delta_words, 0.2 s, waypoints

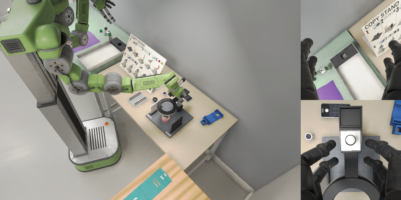R 184 1018 829, 31 91 28, 68 0 -74, 51, tips 18 -33 146, 18 33 147, -18 33 147, -18 -33 146. L -283 763 1404, 56 79 26, 7 26 -96, 126, tips 18 74 147, 18 -74 147, -18 -74 147, -18 74 147. Base. Camera 1203, 0 79 62, 100 0 0

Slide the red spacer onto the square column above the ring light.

R up 8 open 1t500500500i500500500m500500500r500500500 L right 0t500497500i500503500m500503500r500497500 B500500500
